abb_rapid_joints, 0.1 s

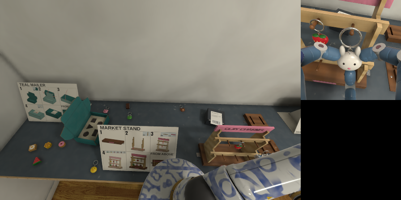R joints 71 49 -31 119 85 92 -53, 244 -371 971, 92 6 -38, -9 -93 -37, 31, tips 0 -25 132, 19 11 132, -21 11 132. Torso joints 584. Base. Head 2 48. Camera 18 153 1607, 67 2 -74, 4 -100 0
MoveAbsJ [70.6,48.7,-31.0,119.5,84.9,92.0,-52.6], vmax, fine, tool0;
g_MoveTo 31.1;
Set_thumb [0.0,-25.0,132.1];
Set_index [19.4,10.7,131.5];
Set_middle [-20.9,10.6,131.8];
Set_torso [584.3];
Set_base [0.0,0.0,0.0];
Set_head [2.0,48.1];

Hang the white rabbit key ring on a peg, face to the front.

MoveAbsJ [73.0,52.8,-29.5,118.2,85.6,93.4,-55.5], vmax, fine, tool0;
g_MoveTo 27.2;
Set_thumb [0.0,-23.5,131.4];
Set_index [17.6,9.3,130.6];
Set_middle [-18.7,10.0,130.8];
Set_base [0.1,0.1,0.0];
